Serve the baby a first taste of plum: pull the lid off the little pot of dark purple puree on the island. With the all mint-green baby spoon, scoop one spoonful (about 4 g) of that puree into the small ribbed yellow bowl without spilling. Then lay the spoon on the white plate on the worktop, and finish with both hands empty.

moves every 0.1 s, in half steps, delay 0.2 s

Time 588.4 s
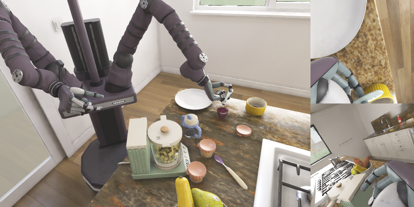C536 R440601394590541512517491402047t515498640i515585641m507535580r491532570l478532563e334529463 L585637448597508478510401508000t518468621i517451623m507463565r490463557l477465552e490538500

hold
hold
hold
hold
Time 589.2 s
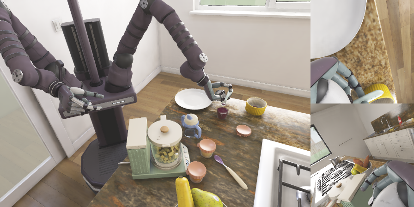C536 R440601394590541512517491402047t515498640i515585641m507535580r491532570l478532563e334529463 L585637448597508478510401508000t518468621i517451623m507463565r490463557l477465552e490538500

L532494515498494501500
L546492517498494501500
L557492521498494501500
L567492524500494500500
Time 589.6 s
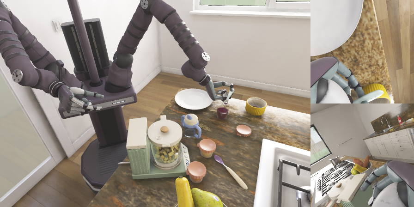C536 R440601394590541512517491402047t515498640i515585641m507535580r491532570l478532563e334529463 L587636449598508480510401509000t518468621i517451623m507463565r490463557l477465552e491539500

L574492525500494500500
L579494527
L582496528500496500500
L582498528500496500500
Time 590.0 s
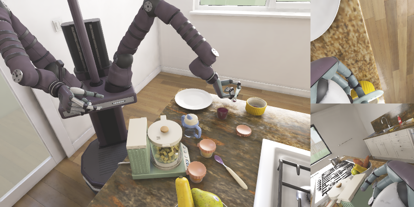C536 R440601394590541512517491402047t515498640i515585641m507535580r491532570l478532563e334529463 L598636453598508484510401509000t518468621i517451623m507463565r490463557l477465552e494541499

L581500526500494500500t501494498i501508496
L576502526500494500500i501507496
L569504525499494498500
L560506522499494498500
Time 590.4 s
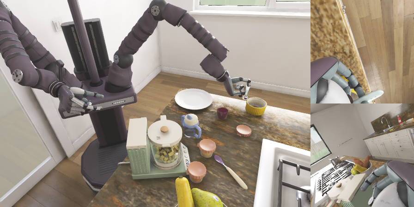C536 R440601394590541512517491402047t515498640i515585641m507535580r491532570l478532563e334529463 L610636457599509487510401510000t518468621i517451623m507463565r490463557l477465552e501546500

L549506518
L534504514500496500500
L523502512500496500500
L509496505507496497500
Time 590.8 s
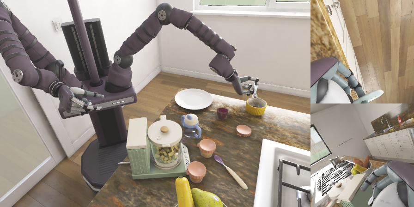C536 R440601394590541512517491402047t515498640i515585641m507535580r491532570l478532563e334529463 L622637461599508491509401510000t518468621i517451623m507463565r490463557l477465552e508552502

L499490498518498492500
L493484490531498487500
L492480486542500482500
L491476484548498480500
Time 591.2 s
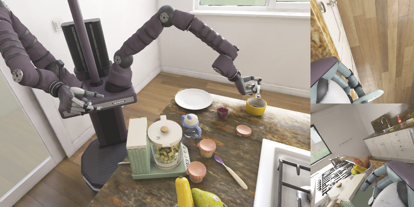C536 R440601394590541512517491402047t515498640i515585641m507535580r491532570l478532563e334529463 L625637462599507493508401507000t518468621i517451623m507463565r490463557l477465552e509554501

L491472484552498478500t501492498i502509495
L489472485552498478500t501491497i502510494
L489472485552498478500t501490496i502511493
L489472485552498478500t501489496i503512492e481524430
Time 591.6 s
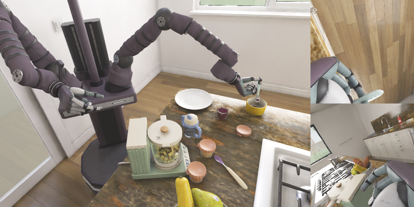C536 R440601394590541512517491402047t515498640i515585641m507535580r491532570l478532563e334529463 L624634460600499494498402483000t518468621i517451623m507463565r490463557l477465552e506555489

L489474485552498478500t501488496i503513492
L491474484552500478500
L491474484552500478500
L492476486543500479500
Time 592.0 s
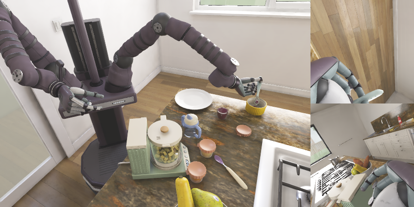C536 R440601394590541512517491402047t515498640i515585641m507535580r491532570l478532563e334529463 L623630457599490492487411455000t518467621i517451623m507463565r490463557l477465552e503558479

L491482489534498483500
L494488496521498489500
Lt501493497i502509494
Lt500496499i501506497
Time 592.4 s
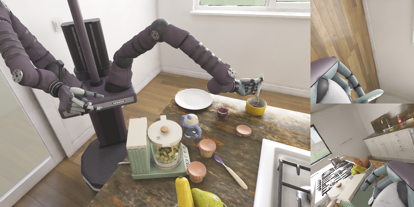C536 R440601394590541512517491402047t515498640i515585641m507535580r491532570l478532563e334529463 L622626454597481488478428435000t518467621i517451623m507463565r490463557l477465552e500562471

L496496502502500499500
Li501506496
Lt501495498
hold
